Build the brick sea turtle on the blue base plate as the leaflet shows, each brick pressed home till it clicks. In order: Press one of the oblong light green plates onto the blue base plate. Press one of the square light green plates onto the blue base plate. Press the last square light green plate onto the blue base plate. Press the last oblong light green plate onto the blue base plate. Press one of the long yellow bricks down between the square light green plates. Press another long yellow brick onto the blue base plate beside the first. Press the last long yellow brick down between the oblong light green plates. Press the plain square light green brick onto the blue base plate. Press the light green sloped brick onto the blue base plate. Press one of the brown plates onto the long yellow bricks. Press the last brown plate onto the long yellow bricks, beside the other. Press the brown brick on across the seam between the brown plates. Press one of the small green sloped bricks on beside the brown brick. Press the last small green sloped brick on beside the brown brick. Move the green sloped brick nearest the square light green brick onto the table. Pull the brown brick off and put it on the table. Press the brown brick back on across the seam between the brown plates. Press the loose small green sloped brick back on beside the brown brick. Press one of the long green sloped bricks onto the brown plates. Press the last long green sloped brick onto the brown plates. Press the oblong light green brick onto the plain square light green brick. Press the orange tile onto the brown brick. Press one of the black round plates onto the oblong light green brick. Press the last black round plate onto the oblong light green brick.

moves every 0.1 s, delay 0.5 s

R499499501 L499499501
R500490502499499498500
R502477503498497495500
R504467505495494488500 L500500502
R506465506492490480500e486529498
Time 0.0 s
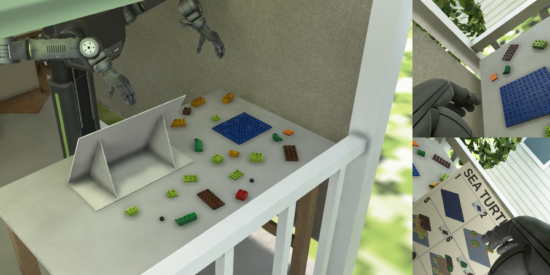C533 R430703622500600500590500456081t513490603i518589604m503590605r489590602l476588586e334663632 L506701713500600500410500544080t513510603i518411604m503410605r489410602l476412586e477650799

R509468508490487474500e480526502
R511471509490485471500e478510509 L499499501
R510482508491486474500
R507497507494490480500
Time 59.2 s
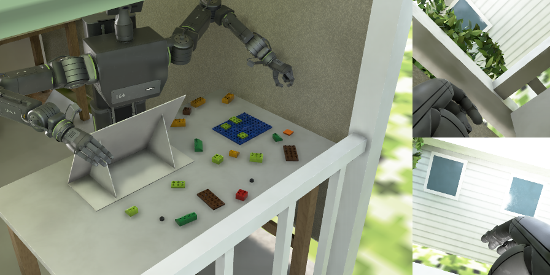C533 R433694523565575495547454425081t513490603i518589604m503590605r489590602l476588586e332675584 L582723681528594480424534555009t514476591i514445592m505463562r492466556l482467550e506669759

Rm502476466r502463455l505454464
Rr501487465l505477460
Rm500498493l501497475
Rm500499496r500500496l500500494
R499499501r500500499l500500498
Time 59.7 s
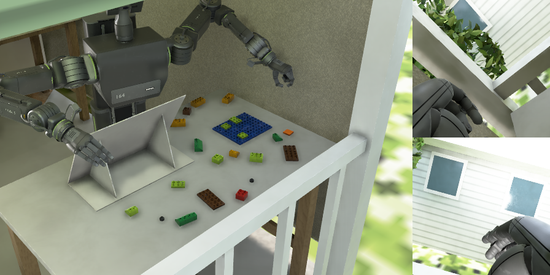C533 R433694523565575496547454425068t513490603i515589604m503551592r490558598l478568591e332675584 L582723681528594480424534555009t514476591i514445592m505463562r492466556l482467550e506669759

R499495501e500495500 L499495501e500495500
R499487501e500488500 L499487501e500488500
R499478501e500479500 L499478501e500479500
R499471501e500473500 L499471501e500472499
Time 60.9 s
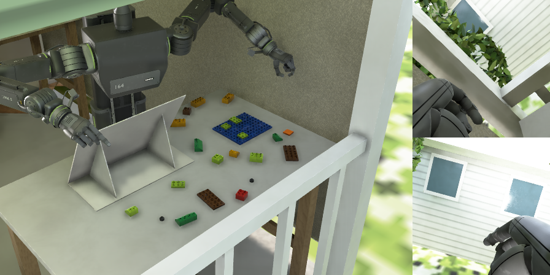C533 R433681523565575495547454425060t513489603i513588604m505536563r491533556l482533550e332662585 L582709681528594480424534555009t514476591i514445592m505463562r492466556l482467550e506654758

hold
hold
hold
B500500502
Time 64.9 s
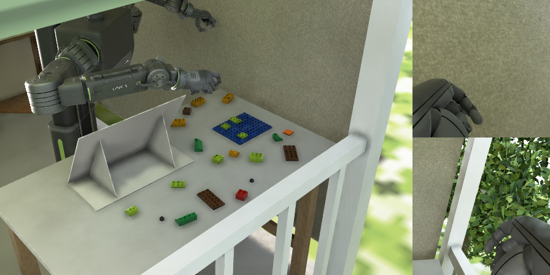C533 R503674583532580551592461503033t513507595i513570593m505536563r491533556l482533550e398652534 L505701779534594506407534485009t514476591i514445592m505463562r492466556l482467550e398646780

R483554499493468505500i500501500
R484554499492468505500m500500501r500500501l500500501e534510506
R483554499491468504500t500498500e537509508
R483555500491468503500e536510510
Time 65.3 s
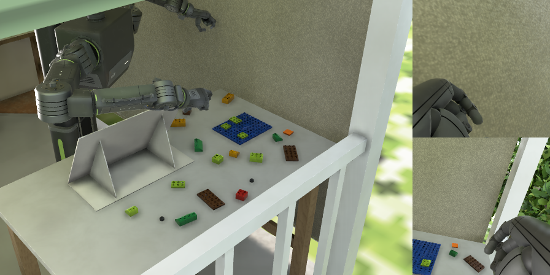C533 R495695586501585553585471544024t513514590i513564591m505536562r491533555l482533550e405659533 L505701779534594506407534485009t514476591i514445592m505463562r492466556l482467550e397646780

R482556500491469502500e534513511
R481559500491469501500e532516512
R480561499490470500500e532519514
R479564499491472499500e527522514
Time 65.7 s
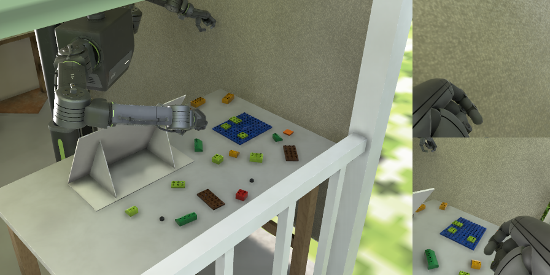C533 R489715586477588541562481576025t513514591i513565591m505536562r492533555l482533550e416663535 L506701779534594506407534485009t514476591i514445592m505463562r492466556l482467550e397646780

R480565500492474499500e527523516
R483558500494480499500
R489545500495486498500
R494527499
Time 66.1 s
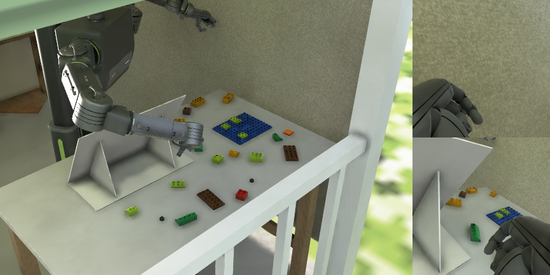C533 R482736585464591519529491595025t513513590i513565591m505536562r492533555l482533550e428669539 L506701779534594506407534485009t514476591i514445592m505463562r492466556l482467550e397647780

hold
hold
hold
R499499500500500500500
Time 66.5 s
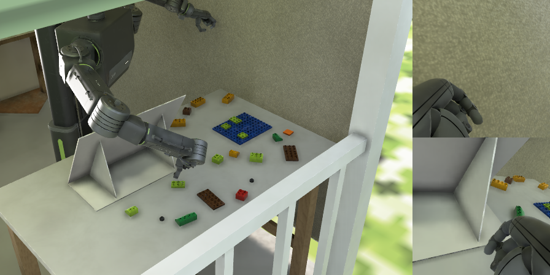C533 R476755584461592504505498600025t513513590i513565591m505536562r492533555l482533550e435675544 L506701779534594506407534485009t514476591i514445592m505463562r492466556l482467550e397646780

R500500500
R503502501
R506505501500499500500
R506515501
R503523501
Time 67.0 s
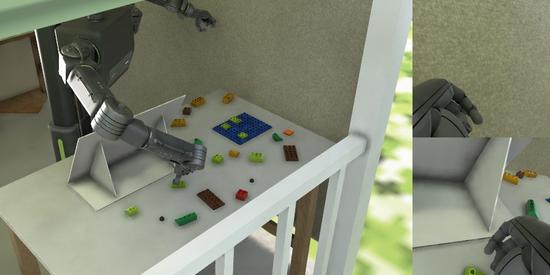C533 R475760584462593500501500600025t513513590i513565591m505536562r492533555l482533550e437678545 L506701779534594506407534485009t514476591i514445592m505463562r492466556l482467550e397646780

R500524500
R499517500
R499509500
hold
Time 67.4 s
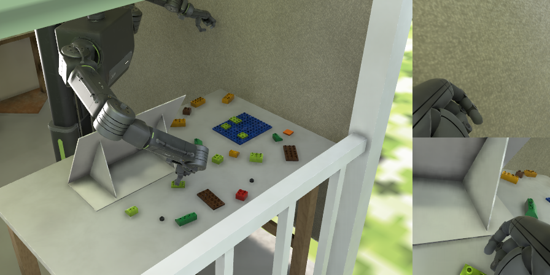C533 R477762584462593500500500600025t513513590i513565591m505536562r492533555l482533550e439680547 L506701779534594506407534485009t514476591i514445592m505463562r492466556l482467550e397646780

hold
hold
Rt500505500i500495500
hold
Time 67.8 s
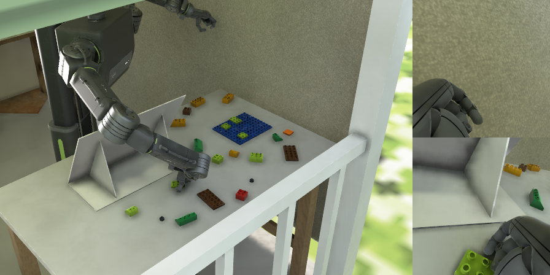C533 R478769585462593500500500600025t514513590i513565591m505536562r492533555l482533550e440685549 L506701779534594506407534485009t514476591i514445592m505463562r492466556l482467550e397646780

hold
Ri501496500
Ri501496500
Rt500502500i501496500
Rt499500500i500499500
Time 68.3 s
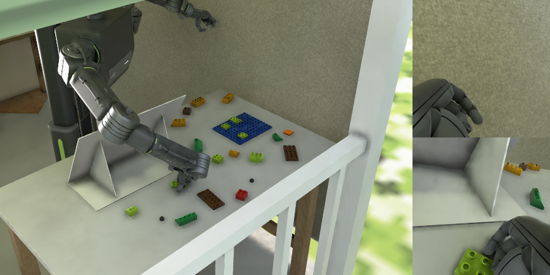C533 R478769585462593500500500600025t514513590i513565591m505536562r492533555l482533550e440685549 L505701779534594506407534485009t514476591i514445592m505463562r492466556l482467550e397646780

Rt499504499i500496498m500500499r500501499l501500499
Rt500508498i501492497m500500497r500500497l501500498
Rt500510498i501491497
Rt501510498i502490497m500500497l501500498
Rm500500497r500500498l501500498
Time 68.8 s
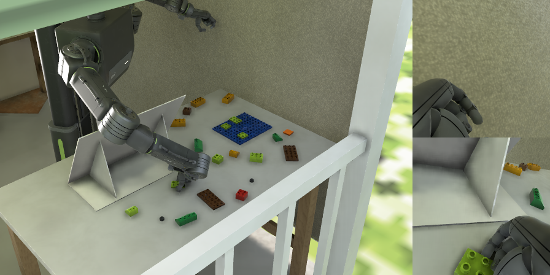C533 R478769585463593500500500600017t514518590i514558591m505536561r492534555l482533550e440685549 L506701779534594506407534485009t514476591i514445592m505463562r492466556l482467550e397646780

Rt500510497r500500498
Rm501500497r500500498l500500498
hold
Rm500500498r500500498l500500498
R498491500e499492497
R499474500i501489496m500501498r500501498l500501498e496482492
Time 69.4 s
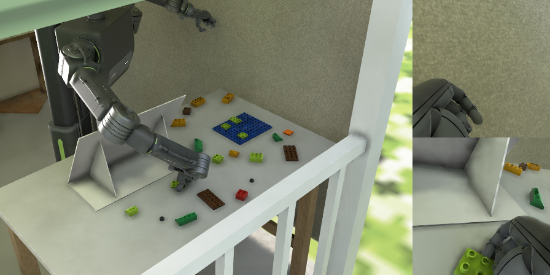C533 R478769585462593500500500600016t515519590i515558591m505536557r492533552l483533547e440685549 L506701779534594506407534485009t514476591i514445592m505463562r492466556l482467550e397646780

R500460500t500508498i501491497e494474489
R500457500t501507498
R499466500t500508497r500501499l500501499
R499481500t500509497i501490496
Rt500510496
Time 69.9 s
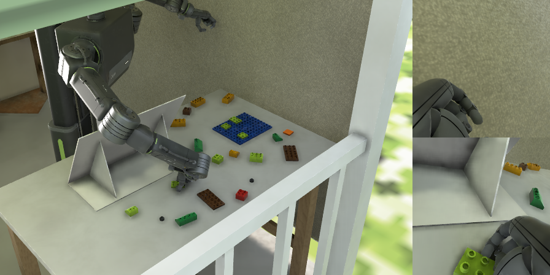C533 R478768585462593500500500600016t514519591i515559591m505536554r492533549l482533545e440682548 L506701779534594506407534485009t514476591i514445592m505463562r492466556l482467550e397646780

Rt501506497i501492497r500501499
Rt501504498i501495498
hold
Rt500504498 B501501504
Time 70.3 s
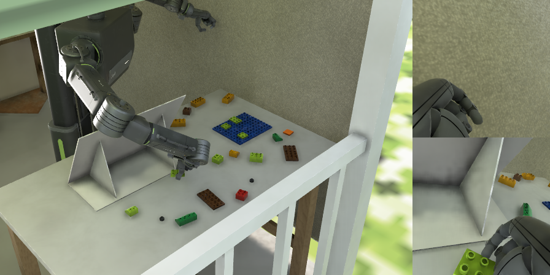C533 R478754585463593500500500600016t514519591i515558592m506537553r492534548l482534543e437675545 L505701779534594506407534485009t514476591i514445592m505463562r492466556l482467550e397646780

Rt499504498 B502505514
B504512528
B505518542
B507523555
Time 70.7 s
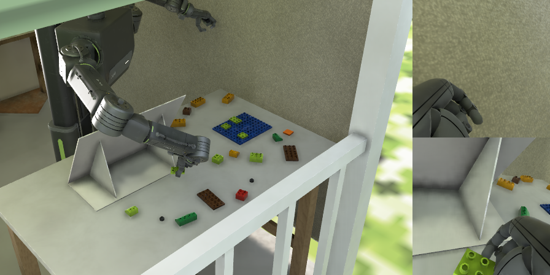C533 R478754585462593500500500600017t515519591i514558592m506537553r492535547l482535543e437675545 L506701779534594506407534485009t514476591i514445592m505463562r492466556l482467550e397646780

B508526564
B509529570
B509530574
B509530574
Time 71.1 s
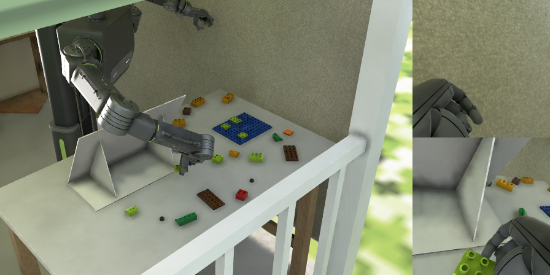C533 R484754592462593498494499600016t514519591i514558591m506537553r492536547l482535543e449675552 L501700787533594508408534480009t514476591i514445592m505463562r492466556l482467550e391646784

B508529569
B508526562
B507521552
B505516540
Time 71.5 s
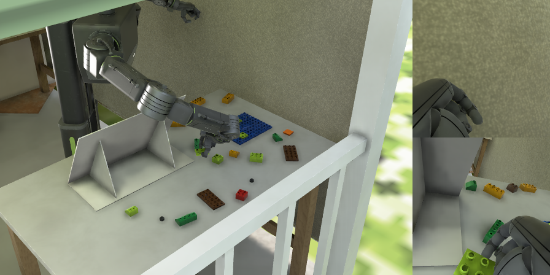C533 R503754621463593491475500597016t514519591i514559591m506537553r492536547l482535543e477675576 L481701816531594514414534463009t514476591i514445592m505463562r492466556l482467550e374646792

B503511526
hold
hold
hold
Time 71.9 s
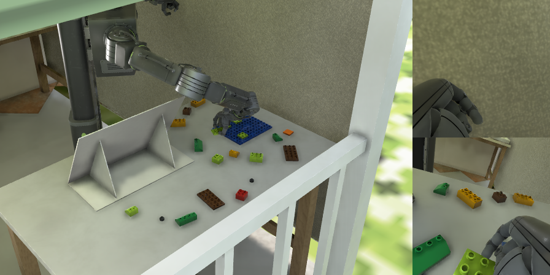C533 R516754655466593483456500590016t514519591i514559591m506537553r492536547l482535543e498675603 L456701842528594519423534446009t514476591i514445592m505463562r492466556l482467550e356646795

hold
hold
hold
hold
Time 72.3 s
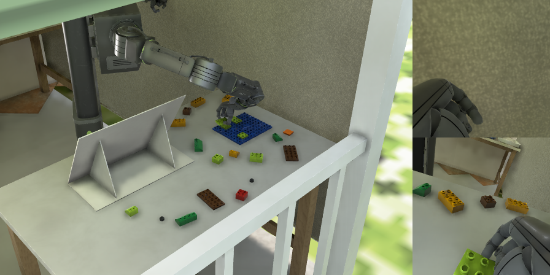C533 R518754666467593481450500587016t514519591i514559591m506537553r492536547l482535543e502675611 L446701848527594521427534441009t514476591i514445592m505463562r492466556l482467550e352646796

hold
hold
R509493500500503500500
R518487502500508500500
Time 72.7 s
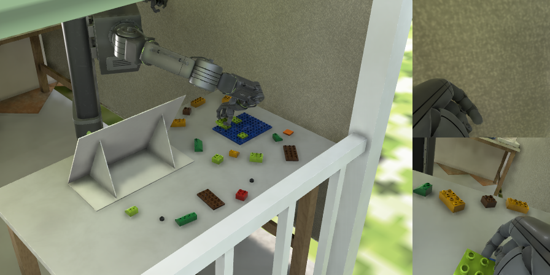C533 R518754665467593481451500587016t514519591i514559591m506537553r492536547l482535543e502675610 L447701848526594521426534442009t514476591i514445592m505463562r492466556l482467550e352646796

R527489503500517500500
R530496503500525500500
R530502502500530499500i501494498m500500501
R527505501500532499500t500505498i501493498e497502494
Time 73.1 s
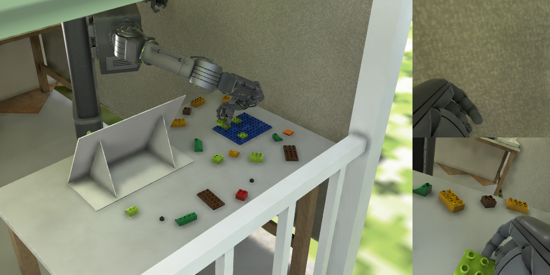C533 R518754665467593481451500587016t514519591i514559591m506537553r492536547l482535543e502675610 L447701848527594521426534442009t514476591i514445592m505463562r492466556l482467550e352646796

R525505501500532499500t500506497i501492497
R524505501500533499500t500507497i501491497m500500499
R523505502500533499500t500509497i501490496r499501500
R522506502501533499500i502489496
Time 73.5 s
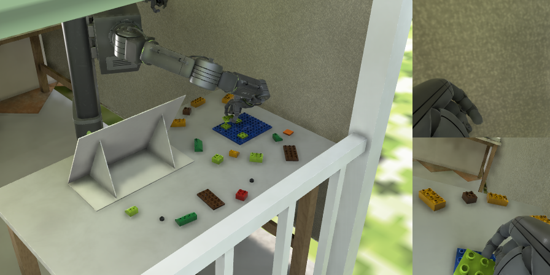C533 R528751666463592489471500596016t514519591i514559591m506537553r492536547l482535543e502675610 L447701848527594521426534442009t514476591i514445592m505463562r492466556l482467550e352646796

R522507502501533499500
R523509502501533499500t501510496
R523512502500533499500
R522515502500532499500
